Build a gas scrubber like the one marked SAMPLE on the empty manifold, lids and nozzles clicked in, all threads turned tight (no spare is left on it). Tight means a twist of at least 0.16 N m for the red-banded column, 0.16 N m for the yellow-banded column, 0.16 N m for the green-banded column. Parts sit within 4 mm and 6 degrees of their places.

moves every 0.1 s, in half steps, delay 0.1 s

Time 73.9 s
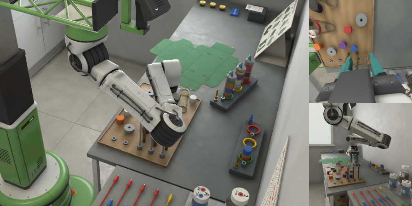C540 R527783573500600499597500476052e524724488

R388534550500450500500e520532569
R386534546500452500500e516536577
R386536544500456502500e509542582
R389540542500460502500e503546588
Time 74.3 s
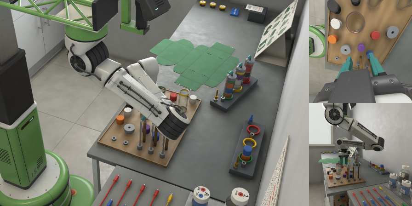C540 R504791585500600500599500513052e529731503

R397546539500466500500e495548588
R409552535500472500500e487546580
R435552526500482500500
R461548515502490500500
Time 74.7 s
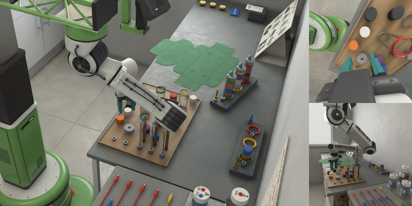C540 R482800593500600499593500538052e528741521

R482532505
R494518502500498502500
R500510500
R502506500500500500500
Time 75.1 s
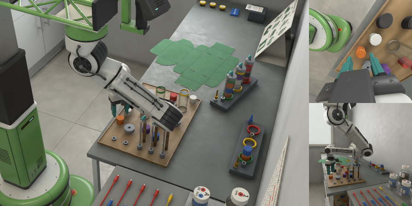C540 R477808595500600500591500542052e525745525

R500502500
hold
hold
R500518500
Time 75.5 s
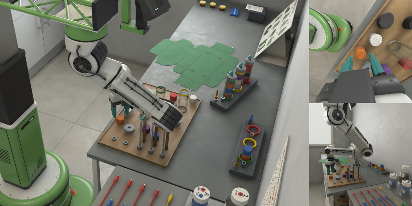C540 R477809595500600500591500542052e525745525

R498536502
R500540502
R500532500
R500520500
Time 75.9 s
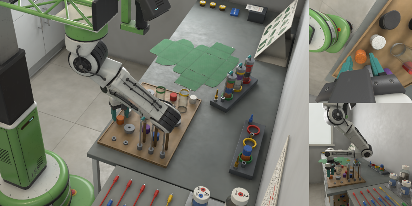C540 R477816595500600500591500542052e524747525

hold
hold
hold
R500498498500500500479
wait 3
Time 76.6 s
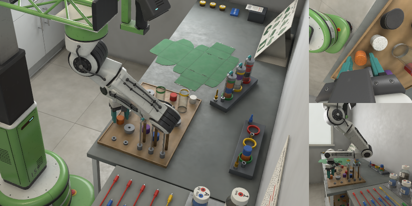C540 R477817595500600500591500542052e523747525

hold
hold
hold
hold
R502488500
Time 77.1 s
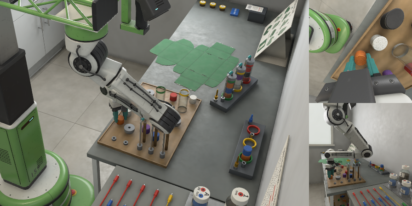C540 R477817595500600500591500542036e524747525

R504466500500502500500
R524446495500506500500
R558434488500514500500
R589436481500522500500
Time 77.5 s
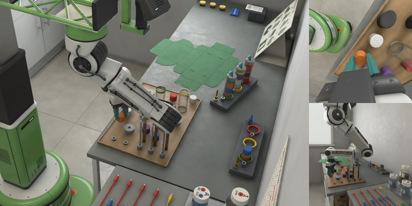C540 R479811595500600500591500541036e525745523

R609448476500528500500e522446431
R621462474500534500500e512450428
R627470472500540500500e502458432
R627476472500544500500e496466440
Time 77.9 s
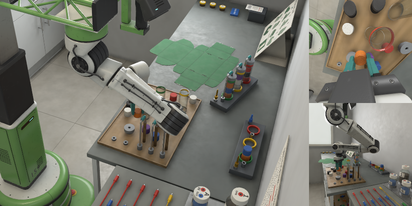C540 R500800590500600500598500522036e529735510

R627480470500546498500
R627480468500548498500
R625480464500550500500
R625482460498550500500e497480474
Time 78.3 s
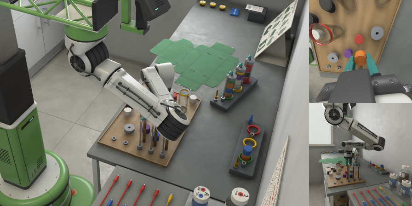C540 R527795584500600500599500489036e528729498

R623482458498552498500e501480480
R622482454500552498500e501484484
R620480450500552500500e500486488
R620480446500552500500e504484494
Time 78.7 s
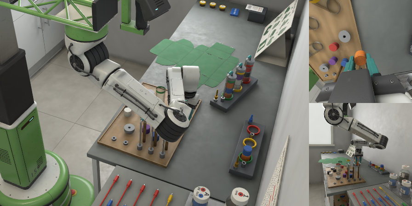C540 R553792575500600500588500453036e527725493

R618480444500550498500e508482500
R614482440500548498500e510482502
R612482436500548498500e514480508
R612484434498546500500e517480517
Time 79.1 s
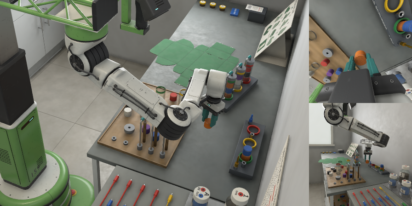C540 R578788563499600500565501424036e529722493

R614484434498542500500e521478527
R610490436500538498500e527478535
R606498435500534498500e530478547
R590512445500528498500e526488553
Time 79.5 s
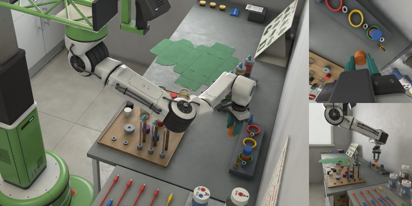C540 R602785549499600500538500407036e533717499

R567524460498518498500e522496557
R541528477498510498500
R518522491
R504516498
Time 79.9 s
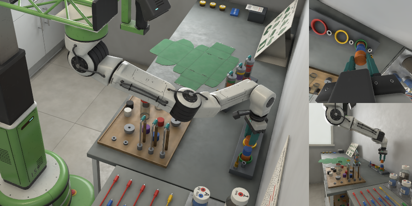C540 R617789540499600500523500403036e538715510

R498510500
R498506502
hold
hold
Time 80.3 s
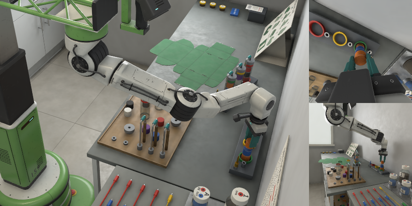C540 R618791539500600500523500403036e538717511

hold
R500506502
R500512502
R500516502
R500512500
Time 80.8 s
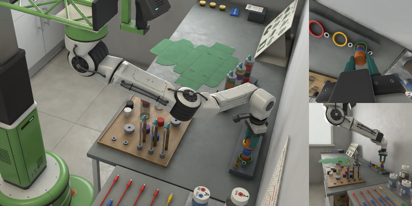C540 R618793540500600500523500403036e538717512

R498508500
hold
hold
R500502500500500500530
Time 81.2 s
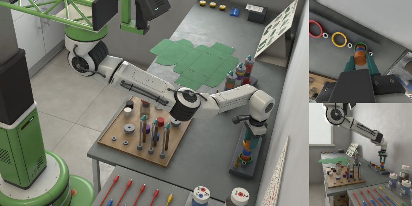C540 R618794540500600500523500403036e538718512

hold
hold
hold
hold
hold
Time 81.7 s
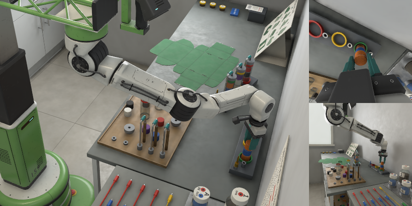C540 R618795539500600500523500403045e538718512

hold
hold
R498494500
R496476504
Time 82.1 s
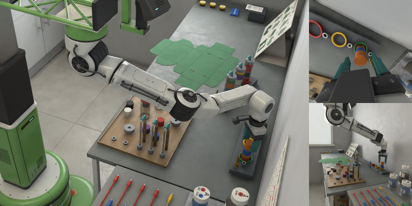C540 R618795540500600500523500403066e538718513

R488456510500496500500
R463446533500488500500e495482456
R438444556500480500500e490486450
R418452575500470502500e485490456
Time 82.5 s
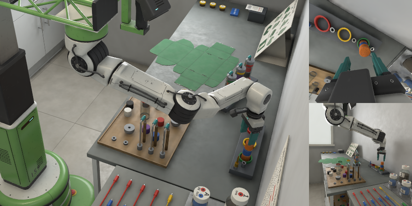C540 R613786544500600500528500404066e537716507

R407458583500464502500
R403464587500458502500
R401468589500454500500e498498494
R401474591500452500500e504494504
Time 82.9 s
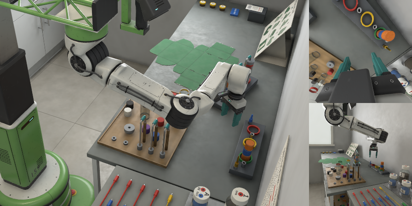C540 R594777562500600500553500415066e535715499

R401478591500450502500e509496518
R401484593500448502500e513496528
R401488591500446502500
R399494591500446502500
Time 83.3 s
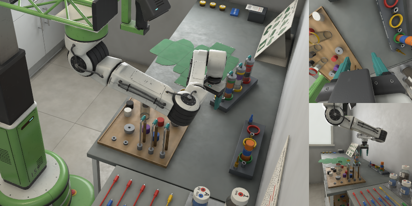C540 R573773581501600499580499440066e536714502

R399500591502448502500
R401504593502450502500e518502565
R403508591500452500500e518500573
R403514589500454500500e513506580
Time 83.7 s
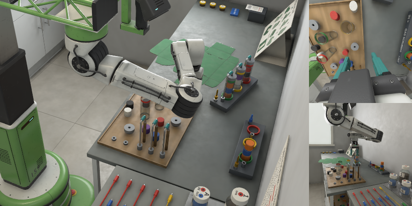C540 R552773600500600500597500474066e539715513

R401520589500456502500e507516584
R405528585500462500500e503518588
R415536579502470500500e497520584
R436544558502480500500
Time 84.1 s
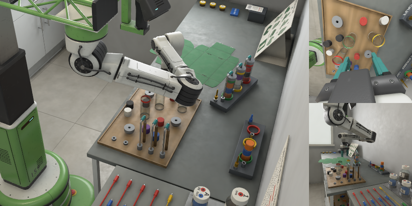C540 R532778618501600499600500504066e541717531

R459548537500488500500
R481536517500494500500
R494522506
R500510500
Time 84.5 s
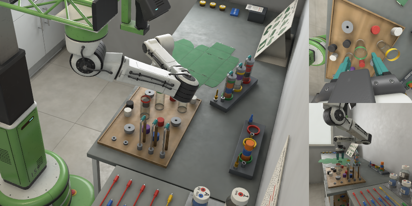C540 R524787625500600499599500512066e539722541

R502508498
hold
hold
hold
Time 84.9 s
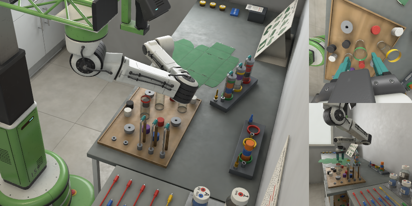C540 R524788625500600500599500512066e539723541

R498514502
R500530504
R500542502
R500544500
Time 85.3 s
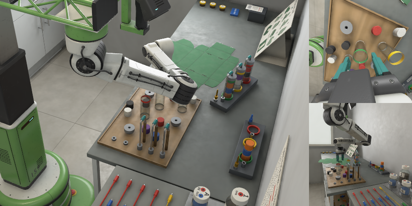C540 R524792626500600500599500512066e538725541

R498540500
R500532500
R500518500
hold
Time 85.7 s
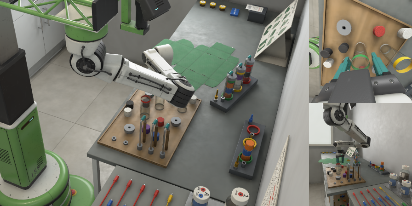C540 R524800626500600500599500512066e536729542

hold
hold
R500500500500500500476
hold
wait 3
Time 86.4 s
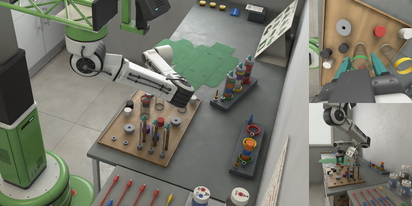C540 R524801626500600500599500512058e536729542

hold
hold
hold
R502488496e506488494
R506468488e512476486
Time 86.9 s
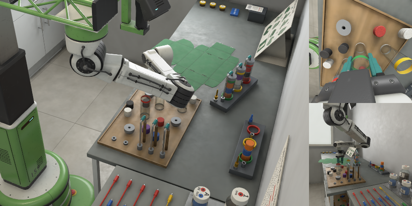C540 R524801626500600500599500512046e536729542

R523450469
R544444441
R561446418500498502500
R569452404
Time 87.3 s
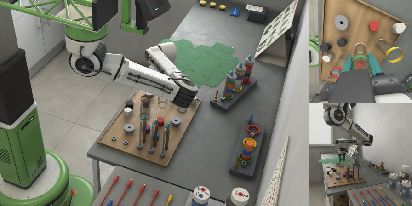C540 R529792619501600500599499512046e539724534

R573456398500498500500e501456398
R575460396e495454400
R579462399e489456408
R583464401498498500500
